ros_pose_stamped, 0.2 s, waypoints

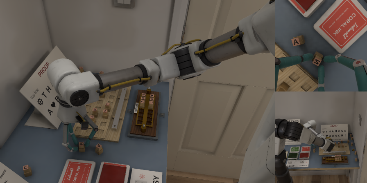R 511 -66 32, 0 0 -100, 78 62 0, 23, tips 0 -27 200, 12 6 200, -11 7 200. Base. Camera 117 277 691, 35 -68 -64, -87 -49 5
pose: {position: {x: 0.5109, y: -0.0663, z: 0.0321}, orientation: {x: -0.436, y: -0.900, z: 0.000, w: 0.001}}
gripper: {position: 0.0229}
thumb: {thumb_x: 0.0000, thumb_y: -0.0267, thumb_z: 0.1999}
index: {index_x: 0.0117, index_y: 0.0065, index_z: 0.1998}
middle: {middle_x: -0.0115, middle_y: 0.0071, middle_z: 0.1998}
base: {forward: 0.0000, left: 0.0000, turn_left: 0.000}

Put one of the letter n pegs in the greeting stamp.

pose: {position: {x: 0.5109, y: -0.0662, z: 0.0323}, orientation: {x: -0.436, y: -0.900, z: 0.000, w: 0.000}}
gripper: {position: 0.0145}
thumb: {thumb_x: 0.0000, thumb_y: -0.0177, thumb_z: 0.1999}
index: {index_x: 0.0057, index_y: 0.0035, index_z: 0.1998}
middle: {middle_x: -0.0055, middle_y: 0.0031, middle_z: 0.1998}
base: {forward: 0.0001, left: -0.0001, turn_left: 0.000}
